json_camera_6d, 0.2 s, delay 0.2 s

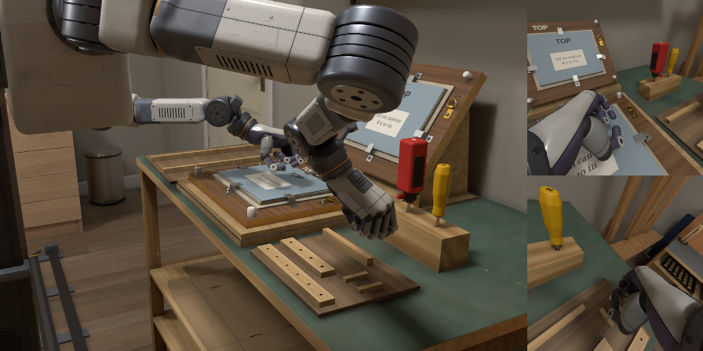R 189 112 977, 9 87 48, 79 22 -56, 0, tips 18 38 106, 20 52 108, 7 45 65, -10 41 58, -21 41 52. L 62 -11 1300, 33 92 -22, -93 28 -22, 5, tips 17 -33 106, 18 -61 108, 6 -43 74, -10 -40 66, -21 -39 59. Base. Camera 493, 0 -95 -30
{"right": {"position": [0.189, 0.112, 0.977], "rotation": [0.600, -0.432, 0.673, 0.794, 0.224, -0.564], "gripper": 0.000, "thumb": [0.018, 0.038, 0.106], "index": [0.020, 0.052, 0.108], "middle": [0.007, 0.045, 0.065], "ring": [-0.010, 0.041, 0.058], "little": [-0.021, 0.041, 0.052]}, "left": {"position": [0.062, -0.011, 1.300], "rotation": [0.141, -0.282, -0.949, -0.934, 0.280, -0.223], "gripper": 0.005, "thumb": [0.017, -0.033, 0.106], "index": [0.018, -0.061, 0.108], "middle": [0.006, -0.043, 0.074], "ring": [-0.010, -0.040, 0.066], "little": [-0.021, -0.039, 0.059]}, "base": [0.000, 0.000, 0.000]}

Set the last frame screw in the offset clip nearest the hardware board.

{"right": {"position": [0.148, 0.077, 1.083], "rotation": [0.226, -0.690, 0.688, 0.972, 0.117, -0.202], "gripper": 0.000, "thumb": [0.018, 0.042, 0.104], "index": [0.020, 0.049, 0.106], "middle": [0.007, 0.045, 0.065], "ring": [-0.010, 0.042, 0.057], "little": [-0.021, 0.041, 0.052]}, "left": {"position": [0.058, -0.011, 1.303], "rotation": [0.165, -0.309, -0.937, -0.917, 0.302, -0.261], "gripper": 0.005, "thumb": [0.017, -0.032, 0.106], "index": [0.018, -0.061, 0.108], "middle": [0.006, -0.043, 0.075], "ring": [-0.010, -0.040, 0.066], "little": [-0.021, -0.039, 0.059]}, "base": [0.000, 0.000, 0.000]}
